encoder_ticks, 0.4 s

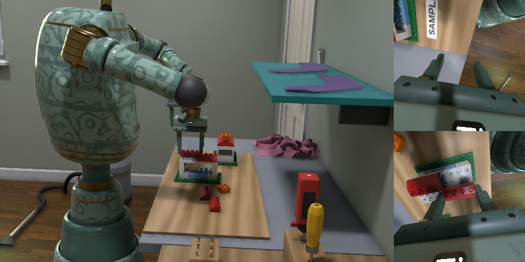R joints 76 10 -100 107 -143 101 -21, 329 14 102, 1 0 -100, -100 3 -1, 63. L joints 59 75 -83 142 91 -97 7, 270 286 131, 0 1 -100, -100 2 0, 63. Torso joints 382. Base. Camera 433 -1426 551, -6 97 -25, 100 6 2
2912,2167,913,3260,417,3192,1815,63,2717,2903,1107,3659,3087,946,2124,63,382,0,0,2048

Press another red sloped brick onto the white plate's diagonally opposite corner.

2911,2172,912,3267,417,3191,1817,53,2717,2903,1108,3660,3088,945,2125,63,382,0,0,2048
